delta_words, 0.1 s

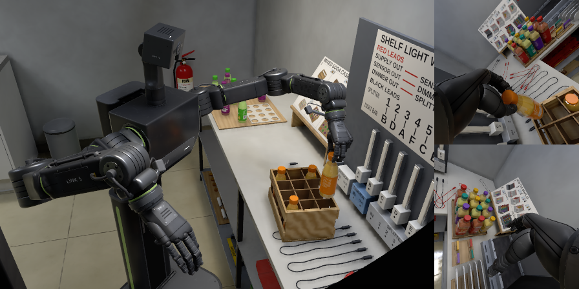R -82 555 506, 0 100 0, 83 0 -56, 81, tips 13 -10 103, 18 89 104, 3 90 105, -11 90 102, -24 88 86. L 368 659 994, 0 100 0, -19 0 98, 23, tips 12 -20 104, 20 -56 106, 5 -56 105, -8 -35 48, -18 -34 43. Base. Camera 1806, 0 52 85, 100 1 0

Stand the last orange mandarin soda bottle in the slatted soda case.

R up 1 away 1 tipaway 0t500500500 L right 3 down 6 away 3 tipaway 0 close 15t501485496i499508498m500507497r500500500l500500500 B500500500
